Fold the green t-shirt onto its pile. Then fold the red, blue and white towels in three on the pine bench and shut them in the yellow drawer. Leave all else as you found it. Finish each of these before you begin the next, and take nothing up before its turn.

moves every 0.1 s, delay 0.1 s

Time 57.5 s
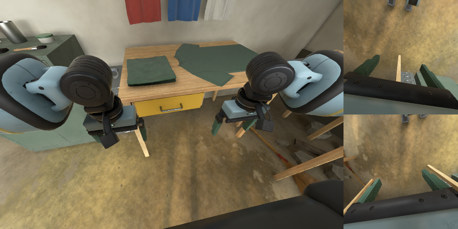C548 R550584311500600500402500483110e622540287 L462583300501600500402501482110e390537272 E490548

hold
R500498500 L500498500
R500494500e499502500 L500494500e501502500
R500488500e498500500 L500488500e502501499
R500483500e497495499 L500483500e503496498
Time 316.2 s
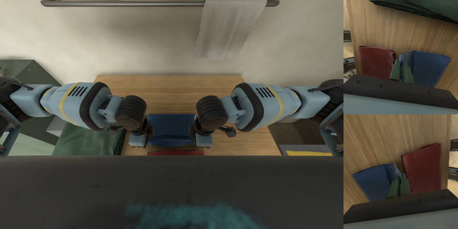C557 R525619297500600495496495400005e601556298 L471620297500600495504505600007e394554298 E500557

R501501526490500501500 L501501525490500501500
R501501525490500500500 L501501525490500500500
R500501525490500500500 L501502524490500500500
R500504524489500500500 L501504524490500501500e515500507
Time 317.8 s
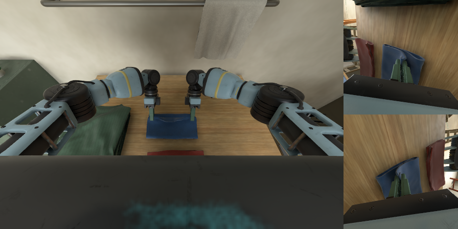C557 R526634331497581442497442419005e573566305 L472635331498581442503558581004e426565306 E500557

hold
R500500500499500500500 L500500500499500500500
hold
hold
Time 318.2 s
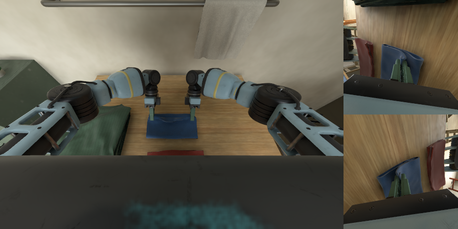C557 R526634331497581441497441419005e572567305 L472636331498581441503559581004e428566306 E500557

hold
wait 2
R501499504 L499500503
R503499506500500500522 L498499507500500500521
R503499506 L498499507
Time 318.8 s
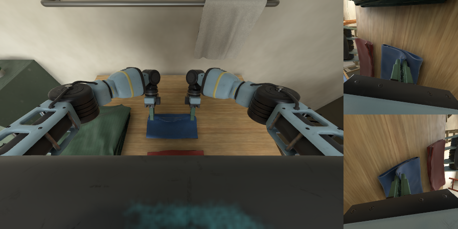C557 R526634332497581441497441419005e571567305 L472636332498581441503559581004e429566306 E500557

R502499505 L499498505
R501497505 L499498504
R500497504 L499497504
R500498504502500499500 L500498504502500500500
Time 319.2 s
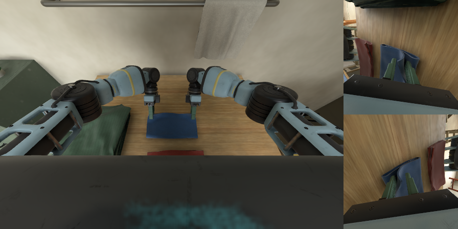C557 R527633335497581441497441419027e569567306 L471635334498581441503559581025e431566306 E500557

R500498505504500499500 L501498505504500500500
R501498507506500500500 L500498507506501500500
R501499508507500500500 L500499508507501499500
R500500510509500500500 L500500509508500499500
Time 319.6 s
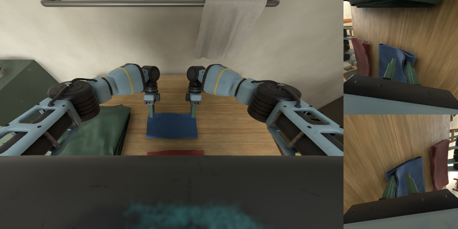C557 R527632337498585447497447416027e570565306 L471634337497585447504553585025e430564306 E500557

R500500511510500499500 L500500511510500499500e490491501
R500500513511500500500 L500500513511500500500e490490501
R501500514511500500500 L501500514511500500500
R501501514511500500500 L501501514511500499500
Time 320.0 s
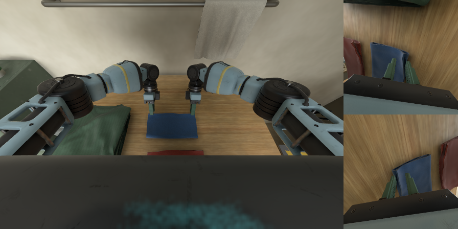C557 R527633342498592460496460408027e574563306 L471634342498592460504540591025e426561307 E500557

R500500515511499500500e507491501 L501500515512500499500
R501500514511500499500 L500501514512500499500
R501499514512500499500 L500500513511500500500
R500496513512500500500 L500496513511499500500
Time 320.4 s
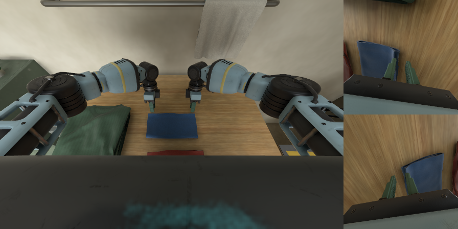C557 R528632348500597475496476403027e577560306 L471634348499597476504524597025e422559307 E500557

R500492512512500500500 L502492511512500499500
R501486511513500500500 L500486511513500499500
R500480510513500500500 L500480510513500499500
R500476510512500500500 L500476510512500499500e486482499
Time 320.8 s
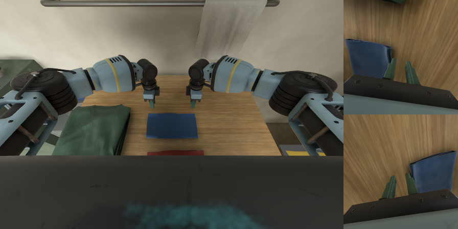C557 R528628353500600494496494400027e582557306 L472630353500600494504506600025e417556306 E500557

R500477509511499500500 L501477508511500500500e489482499
R500485506507499500500 L501486505507500500500
R500496502 L500496501
hold
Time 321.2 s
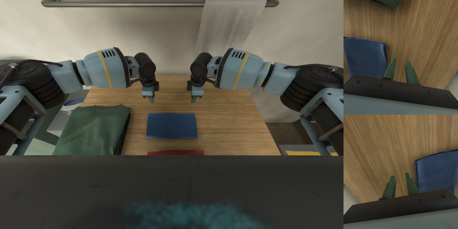C557 R528621356500600507497507400027e586552306 L472622356500600507504493600025e412550306 E500557

hold
hold
L500500500 B500497500
B500490500
B499483500
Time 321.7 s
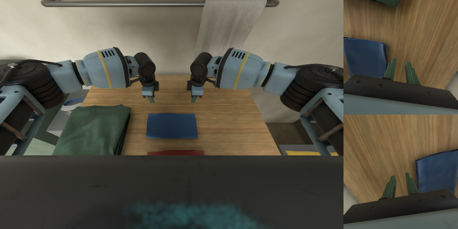C557 R528620356500600507497507400027e587552306 L472622356500600507504493600025e412550306 E500557

B499477500
B499473500
B499469501
B499466501
